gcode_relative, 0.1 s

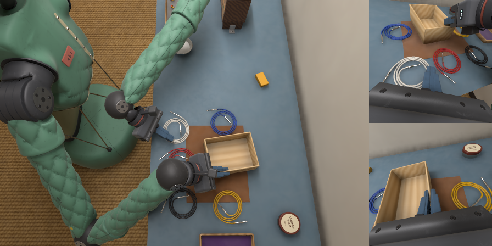R 684 -433 52, 80 13 -59, 16 -99 0, 4. L 503 -311 34, 73 -32 -61, -41 -91 0, 0. Camera 547 -586 924, 1 35 -94, 100 0 1

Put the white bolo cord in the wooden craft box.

T1 G91 G1 X0.0 Y0.0 Z0.0 A0.0 B0.0 C0.0 S0.0
T2 G91 G1 X-0.1 Y-0.8 Z-1.6 A0.0 B0.0 C0.0 S0.3
